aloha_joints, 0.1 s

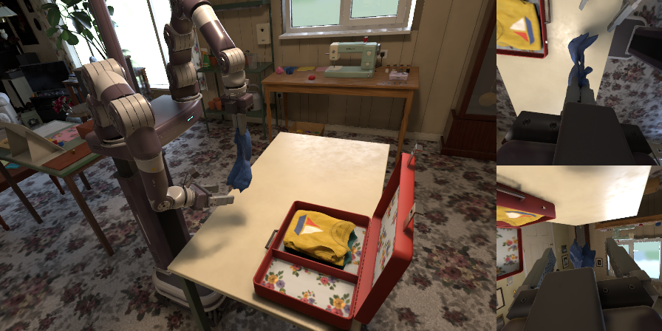R joints 25 49 52 91 -81 -65 161, 379 -117 176, 43 79 -44, -90 44 -8, 90. L joints -28 24 14 95 0 48 -67, 422 -4 375, -1 0 -100, -100 9 1, 6. Torso joints 843. Base. Camera 854 -727 770, -42 73 -54, 89 44 -11
[-0.488, 0.412, 0.241, 1.661, 0.002, 0.836, -1.177, 0.06, 0.436, 0.853, 0.910, 1.595, -1.411, -1.143, 2.810, 0.96, 0.843, 0.000, 0.000, 0.000]

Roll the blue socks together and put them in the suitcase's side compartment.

[-0.487, 0.411, 0.241, 1.661, 0.002, 0.838, -1.091, 0.04, 0.412, 0.795, 0.909, 1.639, -1.377, -1.097, 2.813, 0.96, 0.843, 0.000, 0.000, 0.000]
